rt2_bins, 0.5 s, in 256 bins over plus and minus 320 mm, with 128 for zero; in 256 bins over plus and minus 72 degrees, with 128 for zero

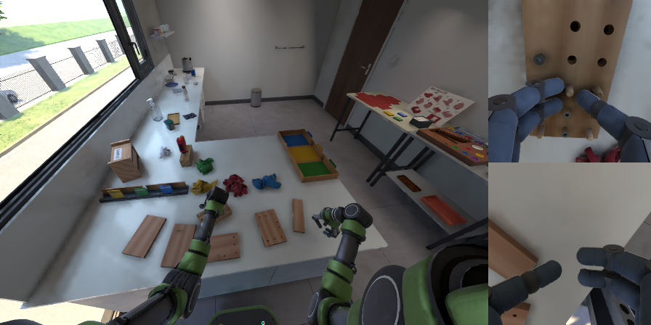R 434 -437 904, -3 -1 -100, -82 -58 3, 14, tips 0 -16 130, 12 15 130, -12 14 130. L 617 93 883, 4 0 -100, 88 47 3, 12, tips 0 15 145, 12 -14 147, -12 -14 147. Base. Head -6 43. Camera 116 -10 1710, 72 -7 -69, -10 -99 0

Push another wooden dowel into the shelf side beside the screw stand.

0 128 128 128 128 128 128 227 128 128 128 128 128 128 128 128 128 128 128 128 128 128 128 229 128 128 128 128 128 128 128 128 128 128 128 128 128 128
